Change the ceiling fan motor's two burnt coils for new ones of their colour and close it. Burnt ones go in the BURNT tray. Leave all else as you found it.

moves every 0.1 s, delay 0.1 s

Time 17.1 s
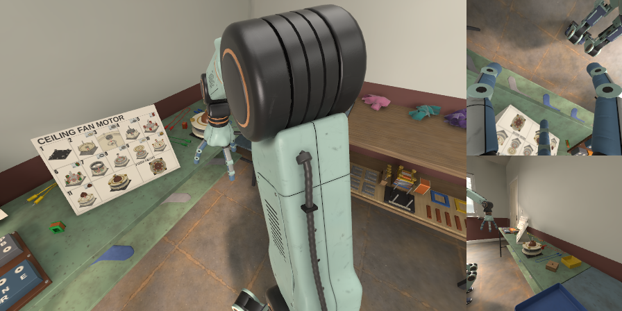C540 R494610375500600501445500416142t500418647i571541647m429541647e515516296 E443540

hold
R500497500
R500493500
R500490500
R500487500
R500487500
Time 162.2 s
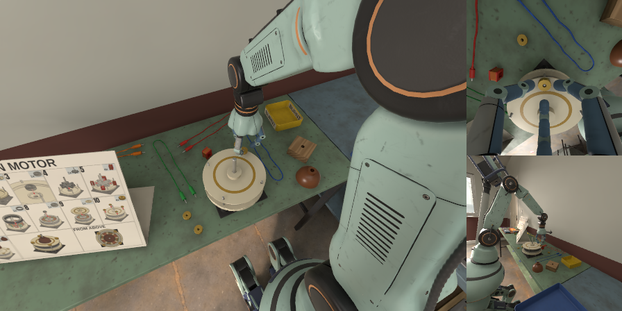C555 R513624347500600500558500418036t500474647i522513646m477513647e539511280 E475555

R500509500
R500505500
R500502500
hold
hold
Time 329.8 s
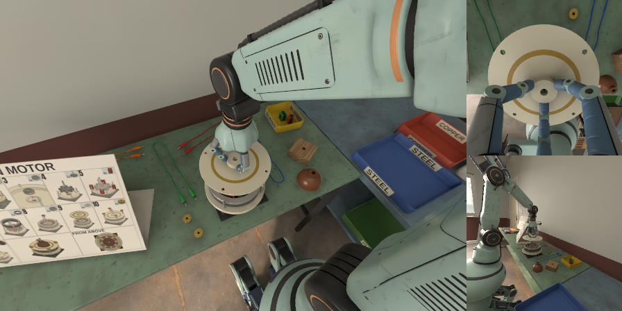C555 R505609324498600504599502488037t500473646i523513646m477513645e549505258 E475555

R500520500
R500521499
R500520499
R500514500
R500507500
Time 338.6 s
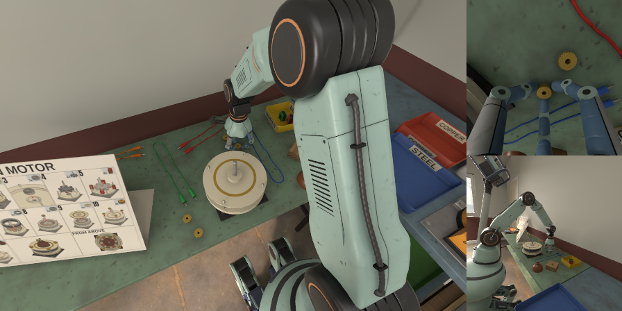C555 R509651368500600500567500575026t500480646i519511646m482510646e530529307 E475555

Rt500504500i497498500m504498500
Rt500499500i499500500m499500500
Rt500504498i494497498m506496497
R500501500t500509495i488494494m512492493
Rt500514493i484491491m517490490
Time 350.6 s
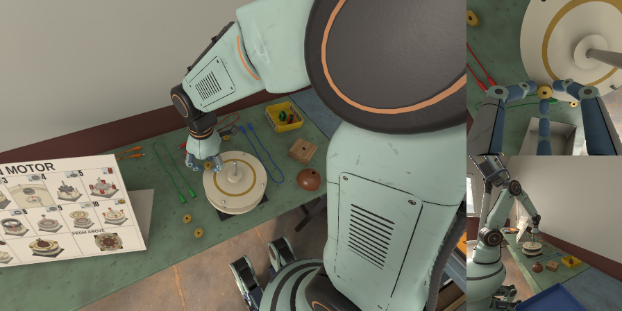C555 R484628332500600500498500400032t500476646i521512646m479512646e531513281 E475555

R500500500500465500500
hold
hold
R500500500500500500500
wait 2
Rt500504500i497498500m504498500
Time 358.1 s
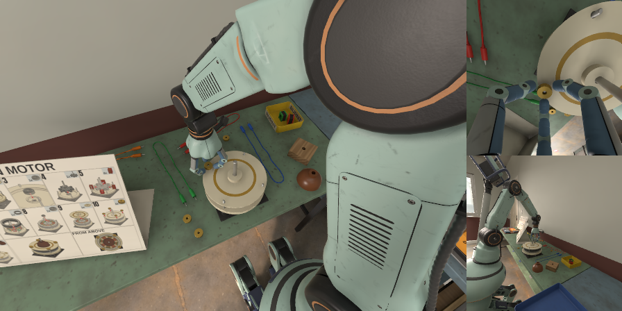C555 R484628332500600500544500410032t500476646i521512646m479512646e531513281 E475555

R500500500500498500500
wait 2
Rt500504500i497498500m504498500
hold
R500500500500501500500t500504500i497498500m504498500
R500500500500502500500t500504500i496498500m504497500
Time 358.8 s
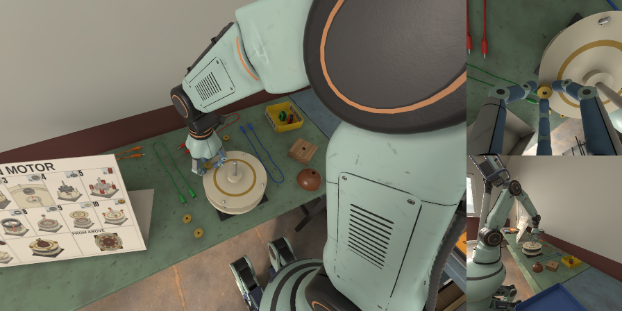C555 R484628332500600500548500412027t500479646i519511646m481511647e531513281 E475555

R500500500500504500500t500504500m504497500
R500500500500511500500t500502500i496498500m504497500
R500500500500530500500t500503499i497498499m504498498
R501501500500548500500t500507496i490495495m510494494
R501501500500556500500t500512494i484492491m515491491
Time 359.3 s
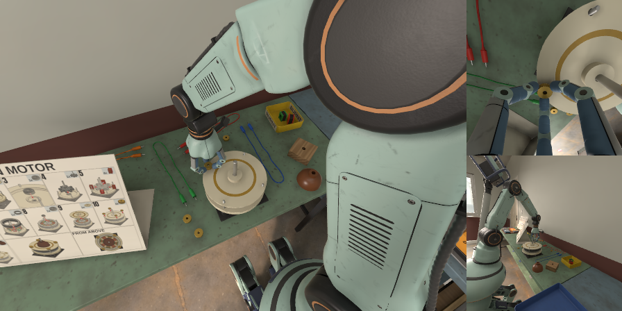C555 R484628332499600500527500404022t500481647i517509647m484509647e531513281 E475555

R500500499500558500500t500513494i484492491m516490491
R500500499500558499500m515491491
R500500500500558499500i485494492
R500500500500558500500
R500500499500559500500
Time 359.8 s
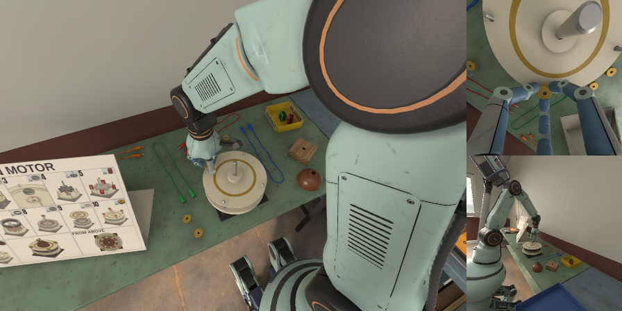C555 R485629332500600500428500431019t500482646i516508646m485509646e531513281 E475555

R500500499500558500500
R499500500500558500500
R499500500500559500500
R499500500500558500500
R499500500500558500500
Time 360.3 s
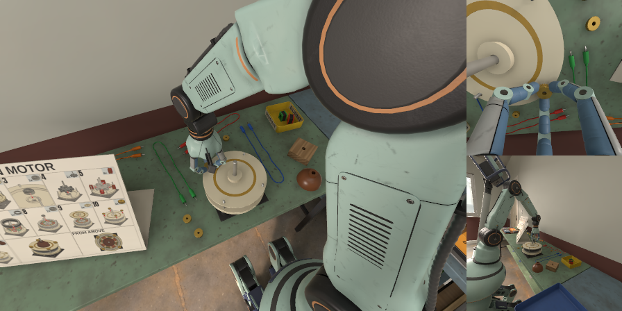C555 R485629332500600500406500534019t500482646i516508645m485509646e531513281 E475555

R499500500500558500500
R499500500500557500500i485495493m514490491
R499500500500557500500
R500500500501558500500
R500500500501558500500
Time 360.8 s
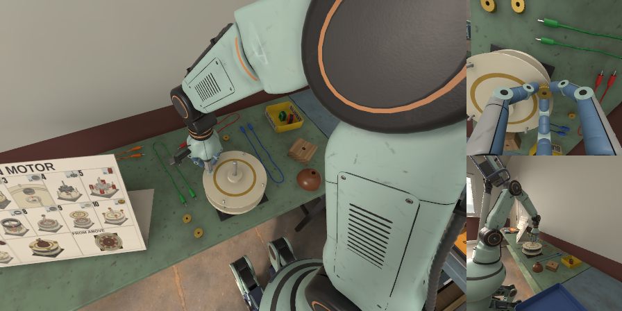C555 R484629332500600500488500599019t500482646i516508645m485508646e531513281 E475555

R500500500500559500500
R500500501500559500500
R500500501500558500500
R500500500500558500500
R500500500500559500500
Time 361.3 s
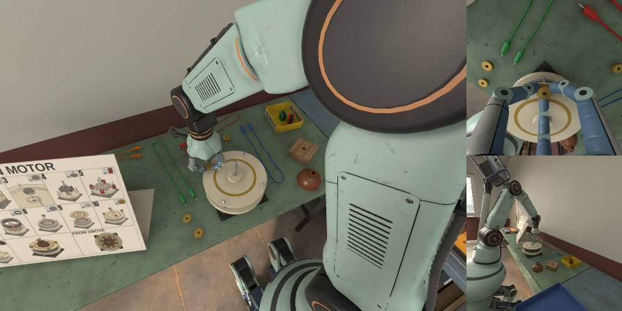C555 R485629332500600500583500556019t500483646i516509646m484508646e531513281 E475555

R500500500501559500500
R500500500501558499500
R500500500500553500500
R500500500500534500500
hold
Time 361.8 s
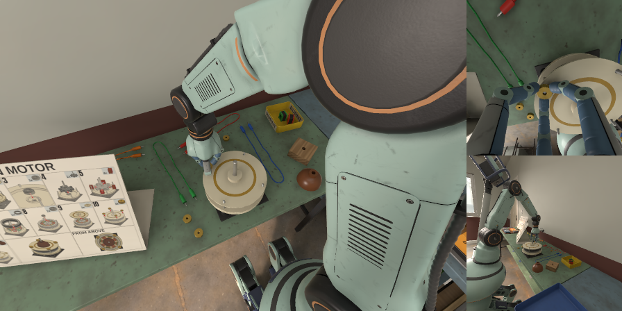C555 R484629332500600500588501453019t500483646i516509646m485508646e531513281 E475555

hold
R500500500500500500500
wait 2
Rt500506497i492497496m508495496
R500500500500495500500t500501500i499500500m501500500
R500500500500475500500t500498500i502501500m498501500
R500500500500453500500t500496500i504502500m497502500
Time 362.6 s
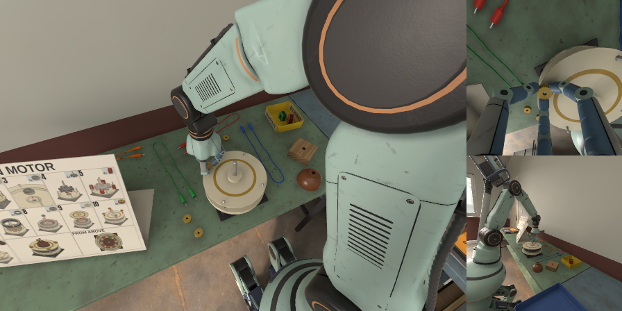C555 R484629332500600501585501447020t500482646i516510646m484509646e531513281 E475555

R501500500500443500500t500496500m497502500
R501500500500441500500t500497500
R500500500500441500500t500498500m498501500
R499500500500441500500t500498500m499501500
R500500500499442500500m499501500
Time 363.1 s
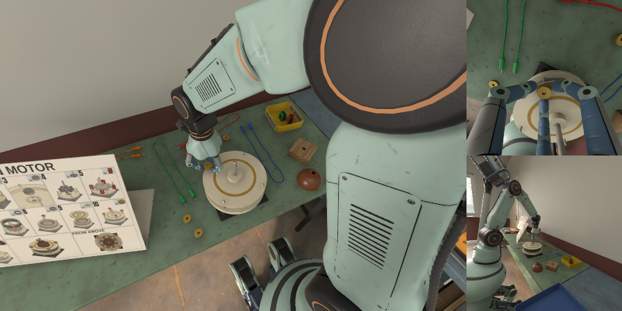C555 R485629332500600501590500544029t500478646i520511646m480511646e531513281 E475555

R500500500499440500500i501501500m499501500
R500500500500441500500i501501501
R500500500500442500500
R500500500500441500500
R500500500500441500500
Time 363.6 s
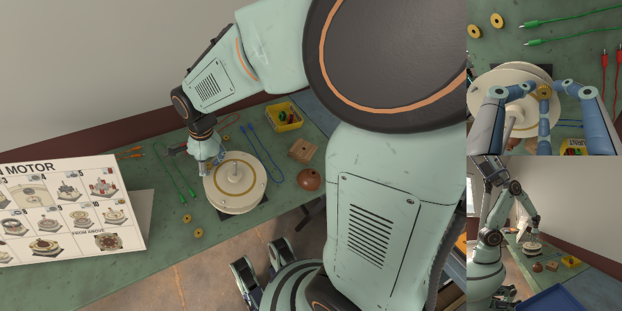C555 R484629332500600500501500600032t500476646i521512647m479512646e531513281 E475555

R500500500500441500500
R500500500500441500500
R500500500499441500500
R500500500499441500500
R500500500500442500500
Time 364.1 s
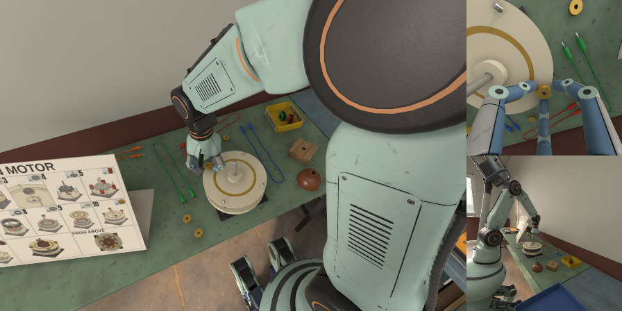C555 R484629332500600500410500544032t500476646i521512647m479512646e531513281 E475555

R500500500500442500500
R500500500500442500500
R500500500500442500500
R500500500500441500500
R500500500500441500500
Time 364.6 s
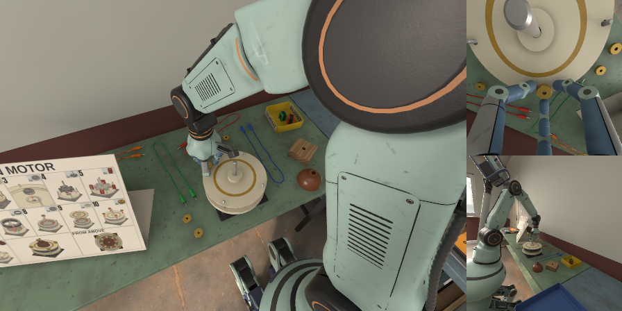C555 R485629332500600500421500439032t500476646i521512647m479512646e531513281 E475555

R500500500500441500500
R500500500500442500500
R500500500500441500500
R500500500500445500500
R500500500500467500500
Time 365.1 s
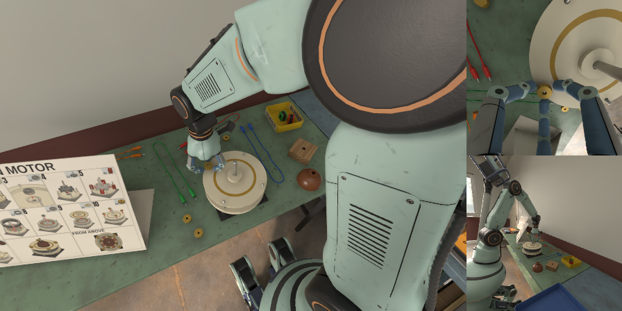C555 R484629332500600501521501402032t500476646i521512647m479512646e531513281 E475555

R500500500500488500500
hold
hold
Rt500504500i495497500m504498500
R500500500500501500500
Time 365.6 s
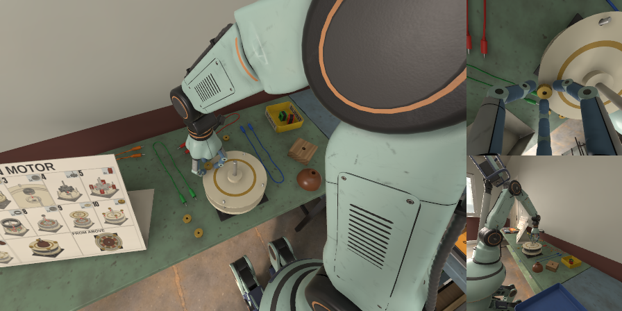C555 R484629332500600501549501413032t500476646i521512647m479512646e531513281 E475555

Rt500504500i495497500m504498500
R500500500500502500500t500504500i495497500m504498500
R500500500500505500500t500504500i499499499m504498500
R500500500500511500500t500504500m501500500
R500500500500529500500t500504498i493496496m506497497
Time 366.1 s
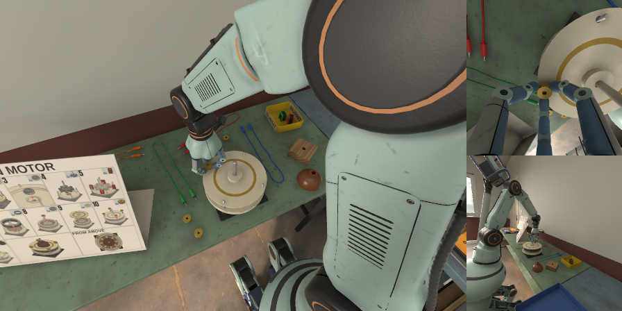C555 R484629332500600501543501410022t500481647i517510647m483510647e531513281 E475555

R500501500500548500500t500507496i487493494m510494494
R501501500500557500500t500509495i484492493m512492493
R500500500500559500500t500510495i484492492m513492493
R500500500500557500500t500511495i483491492m514492493
R500500500500558500500i483491491m515493492
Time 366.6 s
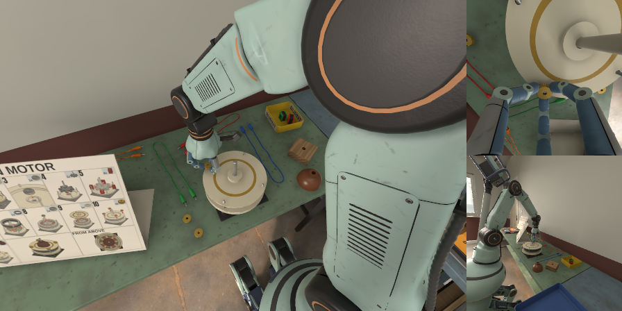C555 R484629332500600500453500412019t500482646i516509646m485508646e531513281 E475555

R500500499500558500500t500512494
R500500499500559500500
R500500500500559500500
R500500500500558500500
R499500500500559500500
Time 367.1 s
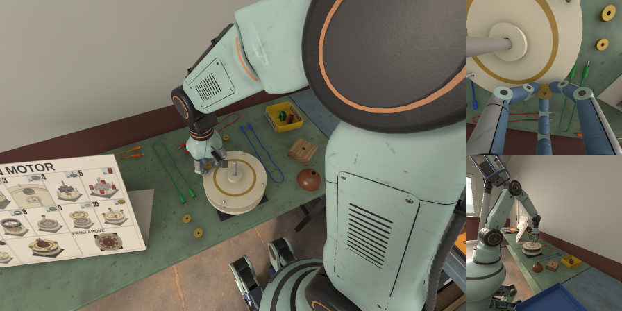C555 R485629332500600500400500502019t500483646i515509646m485508646e531513281 E475555

R499500500500558500500
R499500500500558500500
R499500500500558500500
R499500500500558500500
R499500500500558500500
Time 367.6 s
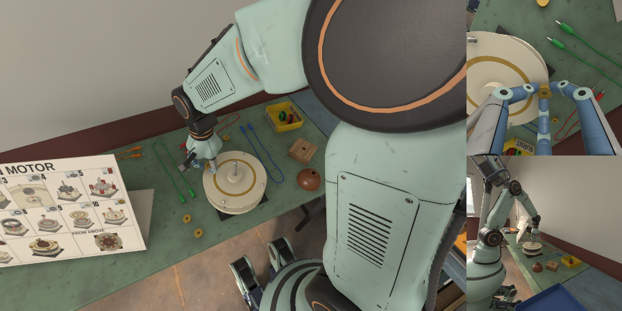C555 R485629332500600500457500590019t500482646i515509646m484508646e531513281 E475555

R499500500500558500500
R499500500500558500500
R499500500500559500500
R499500500500559499500
R500500500500559499500
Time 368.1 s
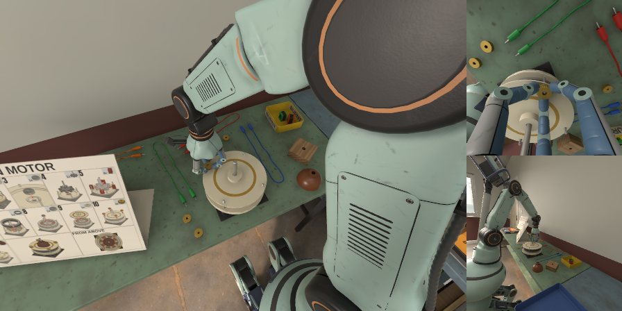C555 R485629332499600500551500586019t500483646i515509646m484508646e531513281 E475555

R500500500500558500500
R500500500500558500500i483490491m516494492
R500500500500558500500
R500500500500558500500
R500500500500554500500
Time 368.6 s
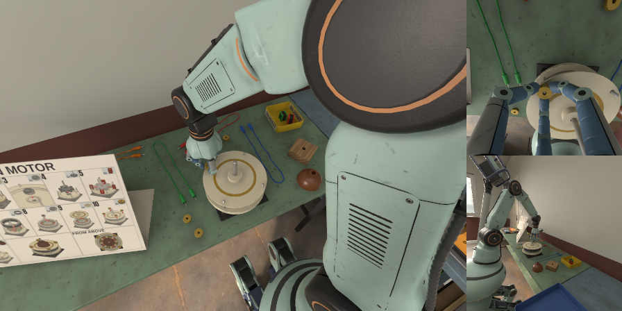C555 R485629332499600500598501482019t500483646i516509647m485509646e531513281 E475555

R500500500500534499500
hold
Rt500510496i485492493m513495494
Rt500507497i487494494m510496496
hold
Rm510496495
Rt500506497i490495495m508497496
Rt500502499i497498499m503499499
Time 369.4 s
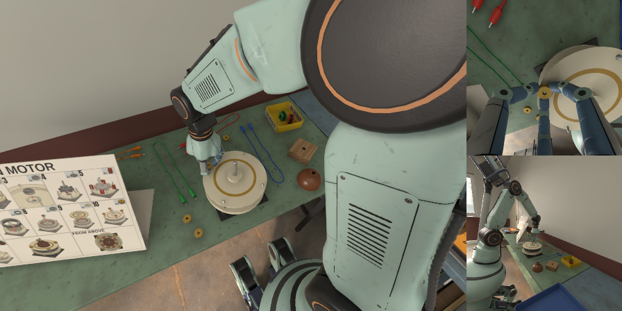C555 R484629332500600500583500444020t500482646i516509647m485509646e531513281 E475555

R500500500500496500500t500499500i501500500m499501500
R500500500500475500500t500497500i503502500m497502500
R500500500500453501500t500495500i504502500m496503500
R500500500500443501500
R500500501500441500500t500498500i502501500
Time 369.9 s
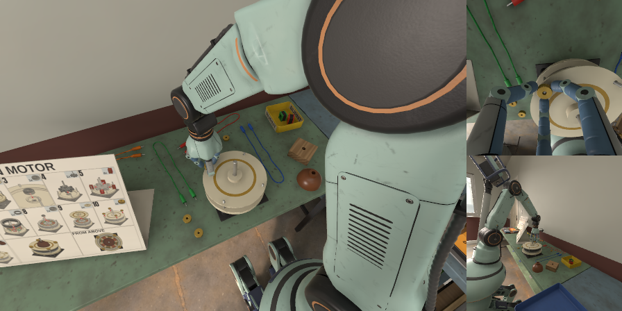C555 R484629332500600500599500489028t500478646i519511647m481511646e531513281 E475555

R500500501500441500500t500499500i502501500
R500500500500440500500m499500500
R500500500500440500500
R500500500500440500500m499500500
R500500500499442500500t500499500
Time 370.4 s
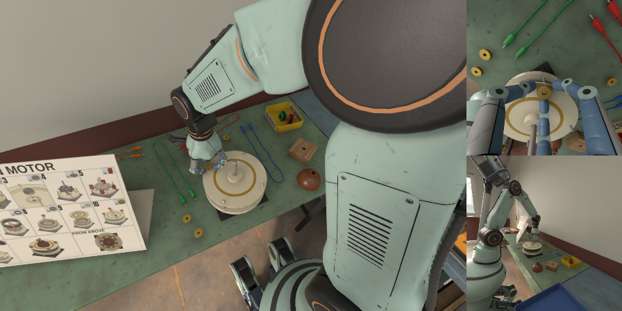C555 R484629332500600501552500585032t500476646i522512647m480512646e531513281 E475555

R500500500499442500500
R500500500500441500500
R500500500500440500500
R500500500500440500500
R500500500500442500500
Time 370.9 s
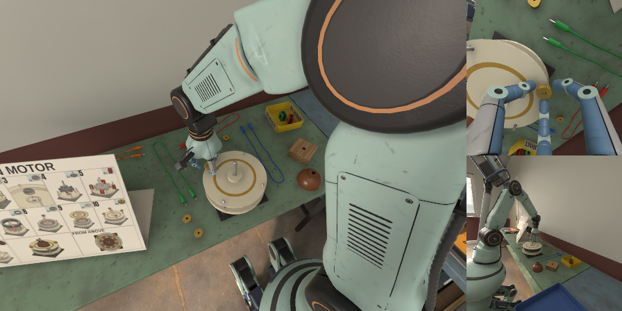C555 R484629332500600500456500590033t500476646i522512647m479512646e531513281 E475555

R500500500500441500500
R500500500499441500500
R500500500499441500500
R500500500500441500500
R500500500500441500500
